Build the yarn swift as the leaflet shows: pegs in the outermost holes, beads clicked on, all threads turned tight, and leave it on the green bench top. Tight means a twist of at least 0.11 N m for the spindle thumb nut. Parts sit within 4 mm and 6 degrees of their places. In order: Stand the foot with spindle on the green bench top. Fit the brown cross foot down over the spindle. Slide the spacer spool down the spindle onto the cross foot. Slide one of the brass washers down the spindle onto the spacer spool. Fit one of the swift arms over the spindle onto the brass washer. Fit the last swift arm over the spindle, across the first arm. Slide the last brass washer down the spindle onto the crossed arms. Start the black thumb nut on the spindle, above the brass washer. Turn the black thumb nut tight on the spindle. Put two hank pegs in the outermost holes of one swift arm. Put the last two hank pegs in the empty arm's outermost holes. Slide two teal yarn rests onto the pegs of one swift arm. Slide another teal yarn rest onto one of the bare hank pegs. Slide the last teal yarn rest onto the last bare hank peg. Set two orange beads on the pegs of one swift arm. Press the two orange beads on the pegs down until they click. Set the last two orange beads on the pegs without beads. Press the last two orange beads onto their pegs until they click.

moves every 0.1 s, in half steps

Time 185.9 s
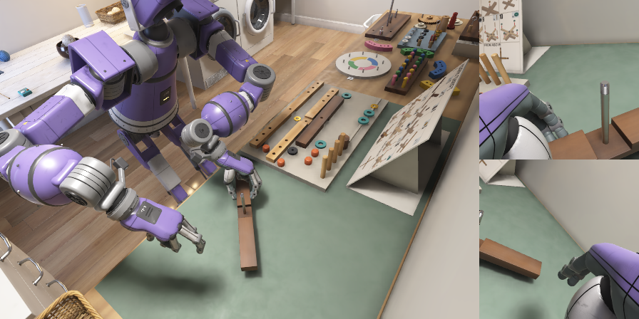C544 R452644335500600500597500477096t515488623i524605624m506606625r490540566e363606371 L487674386502594466400500495034t516477624i523429625m507429625r490457555e504628463

L500534500
Lt504461484m499518494
hold
hold
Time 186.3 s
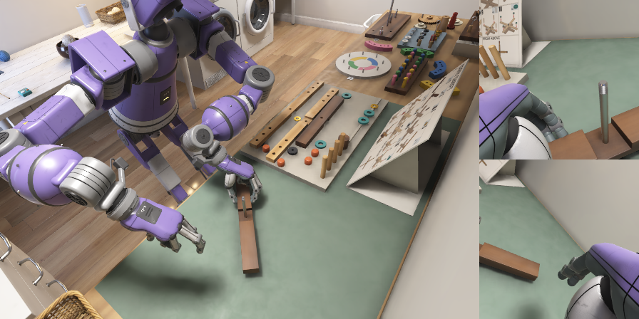C544 R452644335500600500597500478096t515488623i524605624m506606625r490540566e363606371 L487677386501594465400500495034t516477624i523429625m506429625r490457555e503630463

L501514502498500500500
L501526502496502499500
L502524500
L502516500
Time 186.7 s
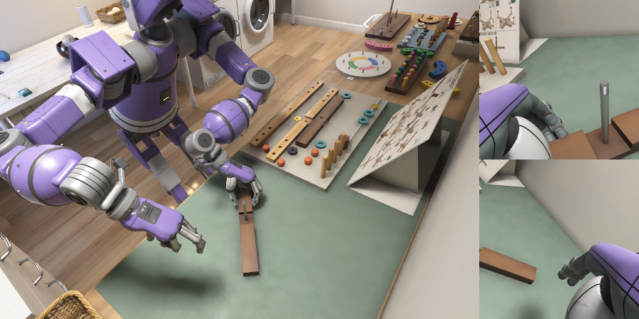C544 R452644335500600500597500477096t515488623i524605624m506606625r490540566e363606371 L488681386502593464400500496034t516477624i523429625m506429625r490457555e503632464

L500508500498500500500
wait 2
L500504500t502469490i499517496m499514496
Lt500489498i500506499m500505499
Lt500501500i500499500m500499500
